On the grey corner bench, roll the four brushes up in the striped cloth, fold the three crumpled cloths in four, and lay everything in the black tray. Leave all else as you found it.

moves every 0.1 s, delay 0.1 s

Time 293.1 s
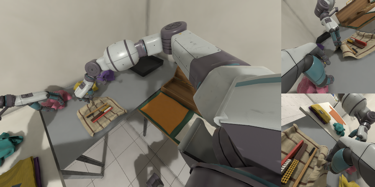C548 R407631350485597517427500432000t521547654i530563655m506560654e538541375 L361628336518597519434526430041t521473653i530412655m506412654e363588204 E455548

R507501494504500504500
R506500495504500504500
R506501495505500504500e507493500
R506501495505500504500e507492500
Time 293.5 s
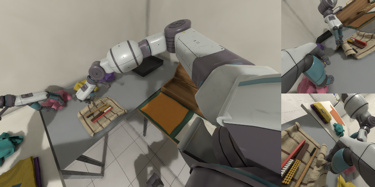C548 R410631348479595523427500432000t521547654i530563655m506560654e542540375 L361628336518597519434526430041t521473653i530412655m506412654e363588204 E455548

R505500495505500505500e508495500
R506502495504500505500e509499500 L500501500
R506501495505500504500
R506502495505500504500
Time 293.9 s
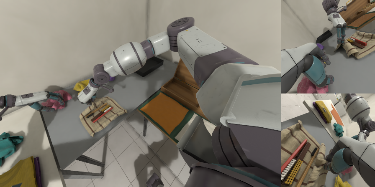C548 R412632346472591529426500432000t521547654i530563655m506560654e545538376 L361628336518597519434526430041t521473653i530412655m506412654e363588204 E455548

R506503495505500504500
R506503495504500505500
R505502495505500505500
R505503495505500504500
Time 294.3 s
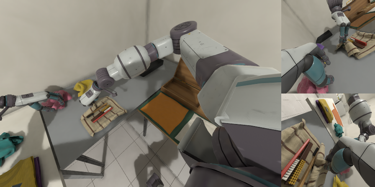C548 R414632344467587536426500432000t521547654i530563655m506560654e550541375 L361628336518597519434526430041t521473653i530412655m506412654e363588204 E455548

R505503496504500504500
R504502497503500504500
R504502497503500503500
R502501498
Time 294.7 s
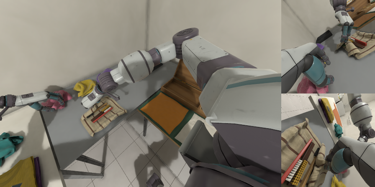C548 R416633343462583541426499432000t521547654i530563655m506560654e554548375 L361628336518597519434526430041t521473653i530412655m506412654e363588204 E455548

R501501499501500501500
R500500500
hold
hold
